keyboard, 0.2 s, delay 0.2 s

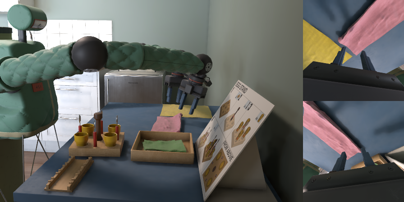R 159 312 1241, -27 96 4, 75 24 -62, 46. L 116 312 1430, -13 99 -1, -88 -12 -46, 46. Base. Camera 419, 0 22 98, 100 -2 0

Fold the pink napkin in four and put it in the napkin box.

R> a2 f1 w5 k2 e7 l1 z3 L> a14 s6 q7 l2 z3
